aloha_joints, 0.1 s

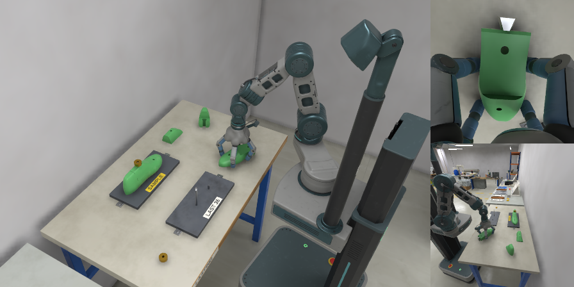R joints 44 -73 12 133 -1 35 -85, 424 24 23, 0 1 -100, -42 91 1, 91, tips 0 -52 157, 51 0 157, 0 58 157, -57 0 158. Torso joints 538. Base. Camera -226 1066 1149, 45 -61 -66, -80 -61 2
[0.769, -1.277, 0.207, 2.328, -0.010, 0.607, -1.488, 0.57, 0.000, -0.052, 0.157, 0.051, 0.000, 0.157, 0.000, 0.058, 0.157, -0.057, 0.000, 0.158, 0.538, 0.000, 0.000, 0.000]

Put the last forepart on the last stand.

[0.754, -1.282, 0.137, 2.315, 0.001, 0.689, -1.442, 0.47, 0.000, -0.031, 0.152, 0.020, 0.000, 0.149, 0.000, 0.026, 0.151, -0.024, 0.000, 0.151, 0.538, 0.000, 0.000, 0.000]
